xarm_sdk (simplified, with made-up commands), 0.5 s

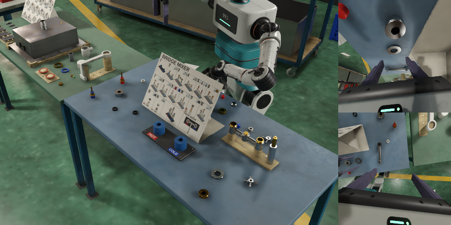R 380 -300 340, 0 0 -100, 0 -100 0, 128. L 330 28 59, 31 -62 -72, 89 45 -1, 80. Base. Camera 1164 1502 1168, -33 -72 -61, -91 42 0
right.set_servo_cartesian([380.2, -300.1, 339.8, -179.8, 0.2, -0.1])
right.set_gripper_position(850)
left.set_servo_cartesian([329.8, 27.7, 59.2, -179.5, 44.1, 117.1])
left.set_gripper_position(531)
base.move(0.0, 0.0, 0.0)

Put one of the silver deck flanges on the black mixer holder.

right.set_servo_cartesian([380.1, -300.0, 339.6, -179.8, 0.2, -0.1])
left.set_servo_cartesian([331.0, 28.5, 45.1, -179.7, 44.1, 117.0])
base.move(-0.3, 0.0, 0.0)
